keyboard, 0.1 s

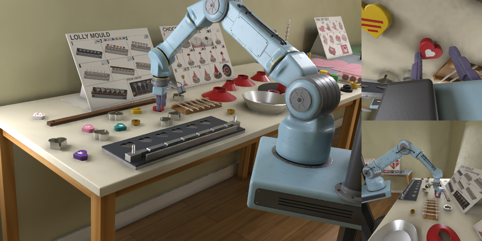R -47 502 1524, 0 100 0, 28 0 96, 50. Base. Camera 1303, 2 34 94, 100 -7 0

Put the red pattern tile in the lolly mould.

> x17
